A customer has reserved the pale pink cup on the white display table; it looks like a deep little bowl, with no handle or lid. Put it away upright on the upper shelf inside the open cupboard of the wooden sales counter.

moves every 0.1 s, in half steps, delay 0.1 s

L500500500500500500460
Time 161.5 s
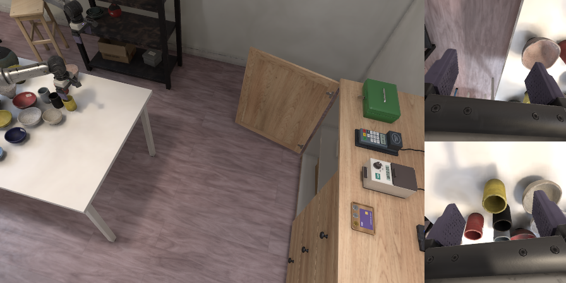C555 R327791524500600500469500405094e253734489 L325776623500600500469500405094e255724664

L487506498498500501460
L467514493494500501460
L442528485488500504460
L423542477483502507463
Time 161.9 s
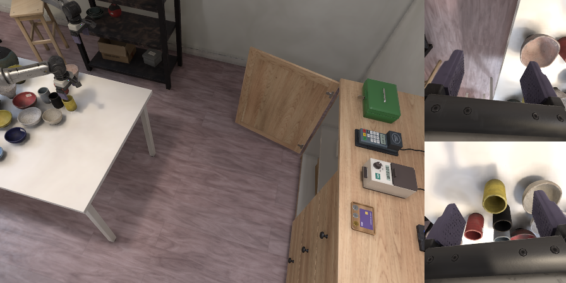C555 R327791524500600500469500405094e253734489 L321778622499600497470497405074e253724665

L414556470479502507500
L415566468477502508500
L428574466477502508500
L447582463479500507500
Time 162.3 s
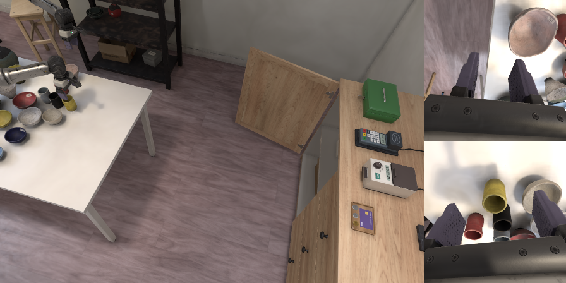C555 R327791524500600500469500405094e253734489 L303791616494598482469481407042e239726665

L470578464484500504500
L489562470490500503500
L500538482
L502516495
